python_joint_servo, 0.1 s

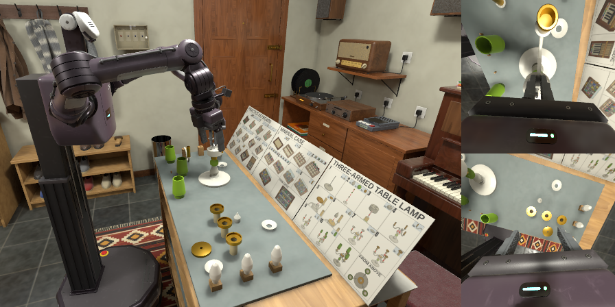R joints 144 55 -132 89 -82 29 86, 529 -362 370, 18 11 -98, 53 -85 0, 80. L joints 114 6 -128 72 -63 33 -113, 574 59 201, -1 0 -100, 100 2 -1, 10. Torso joints 758. Base. Camera 450 -1202 714, 15 90 -41, 99 -16 1
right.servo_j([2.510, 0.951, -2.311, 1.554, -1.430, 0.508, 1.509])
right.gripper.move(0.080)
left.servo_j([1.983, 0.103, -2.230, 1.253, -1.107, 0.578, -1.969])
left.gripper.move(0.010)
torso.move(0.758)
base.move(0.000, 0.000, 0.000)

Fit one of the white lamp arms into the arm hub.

left.servo_j([1.973, 0.102, -2.232, 1.252, -1.101, 0.570, -1.968])
left.gripper.move(0.023)
